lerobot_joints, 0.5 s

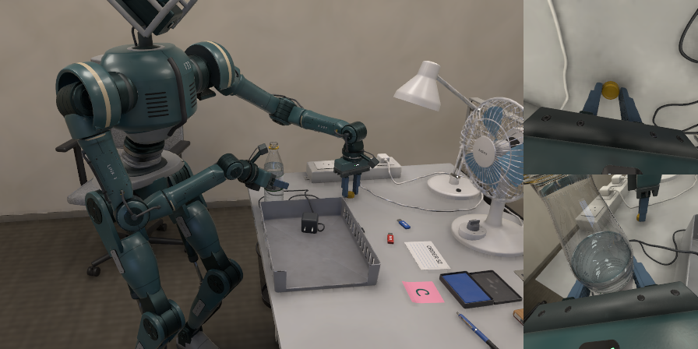R joints 16 -2 -65 98 -155 48 -12, 296 247 827, 19 85 -50, 98 -21 0, 60. L joints 28 50 -28 81 -126 91 -16, 461 431 768, 0 1 -100, -44 -90 -1, 31. Torso joints 381. Camera 1067 -798 1443, -57 71 -41, 78 62 -1
{"right_j1.pos": 16.0, "right_j2.pos": -2.4, "right_j3.pos": -64.5, "right_j4.pos": 98.4, "right_j5.pos": -154.8, "right_j6.pos": 48.1, "right_j7.pos": -12.4, "right_grip.pos": 54, "left_j1.pos": 28.2, "left_j2.pos": 50.4, "left_j3.pos": -27.6, "left_j4.pos": 80.7, "left_j5.pos": -125.7, "left_j6.pos": 90.8, "left_j7.pos": -16.4, "left_grip.pos": 28, "t1.pos": 381.3}

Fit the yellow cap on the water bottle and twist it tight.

{"right_j1.pos": 16.0, "right_j2.pos": -2.4, "right_j3.pos": -64.6, "right_j4.pos": 98.3, "right_j5.pos": -154.8, "right_j6.pos": 47.9, "right_j7.pos": -12.5, "right_grip.pos": 50, "left_j1.pos": 29.3, "left_j2.pos": 53.1, "left_j3.pos": -23.9, "left_j4.pos": 89.2, "left_j5.pos": -122.9, "left_j6.pos": 99.2, "left_j7.pos": -11.1, "left_grip.pos": 26, "t1.pos": 381.1}
